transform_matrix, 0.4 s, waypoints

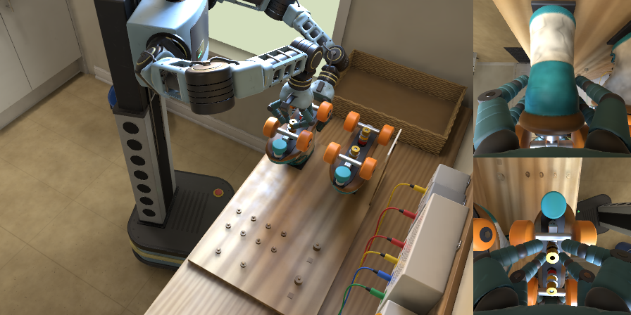R 418 -189 264, -2 -8 -100, -95 31 0, 22, tips 19 -19 109, 19 19 109, -19 17 134, -19 -16 133. L 466 -51 155, -28 -77 -57, 94 -34 0, 66, tips 19 41 131, 19 -41 131, -19 -42 131, -19 42 131. Base. Camera 418 -1084 1118, -11 65 -75, 98 19 2
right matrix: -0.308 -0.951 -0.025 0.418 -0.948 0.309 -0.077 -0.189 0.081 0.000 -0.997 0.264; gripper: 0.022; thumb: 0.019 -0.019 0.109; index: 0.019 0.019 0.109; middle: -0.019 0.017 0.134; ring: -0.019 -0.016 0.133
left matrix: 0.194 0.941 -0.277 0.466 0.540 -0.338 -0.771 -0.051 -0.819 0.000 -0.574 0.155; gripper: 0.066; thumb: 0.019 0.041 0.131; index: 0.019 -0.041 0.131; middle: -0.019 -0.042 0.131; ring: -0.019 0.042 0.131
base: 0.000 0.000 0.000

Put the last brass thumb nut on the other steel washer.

right matrix: -0.980 -0.184 -0.080 0.406 -0.184 0.983 -0.016 -0.176 0.081 -0.001 -0.997 0.264; middle: -0.019 0.012 0.132; ring: -0.019 -0.011 0.132
left matrix: 0.195 0.941 -0.277 0.466 0.539 -0.339 -0.771 -0.051 -0.819 0.001 -0.574 0.155; gripper: 0.052; thumb: 0.019 0.013 0.125; index: 0.020 0.002 0.118; middle: -0.018 0.001 0.118; ring: -0.017 0.000 0.119
